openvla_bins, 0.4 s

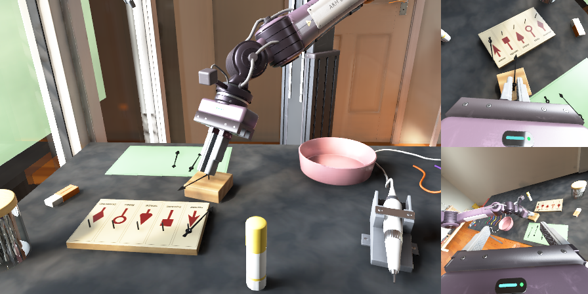R -156 -367 797, 51 66 -56, -83 54 -12, 110. L -24 37 634, -35 94 -2, -72 -25 65, 9. Camera 341, -4 -91 -40

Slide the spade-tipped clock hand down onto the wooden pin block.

128 128 128 128 128 128 255 128 135 130 128 128 128 17
